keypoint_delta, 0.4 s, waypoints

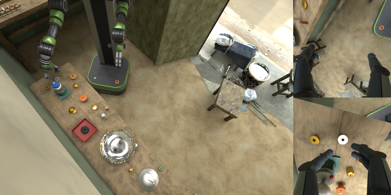R -609 1142 661, 1 100 1, 47 -1 88, 45, tips 0 -32 145, 12 30 146, -12 31 146. L -115 1068 776, -2 90 -43, 4 43 90, 126, tips 0 75 145, 12 -74 147, -12 -74 147. Base. Camera 1226, 8 91 40, 100 -9 0

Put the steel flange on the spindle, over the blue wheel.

R494567509496500495502501502t500499500i500500500m500500500 L500500500 B500500500
